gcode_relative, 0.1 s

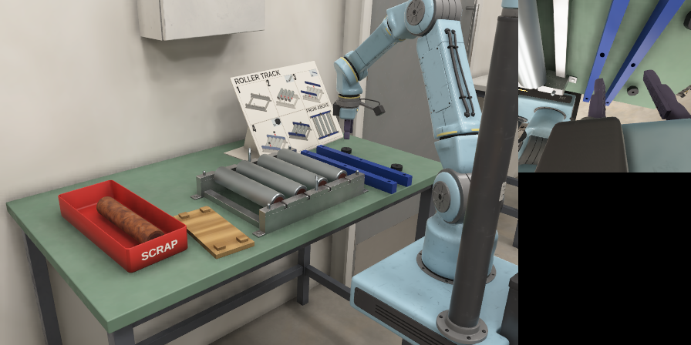R 523 -155 127, 0 -1 -100, 54 -84 1, 50. Base. Camera -399 951 589, 71 -59 -38, -64 -77 -1

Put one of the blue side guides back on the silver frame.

G91 G1 X-1.3 Y-14.5 Z-12.3 A-0.2 B-0.5 C-8.3 S50.3
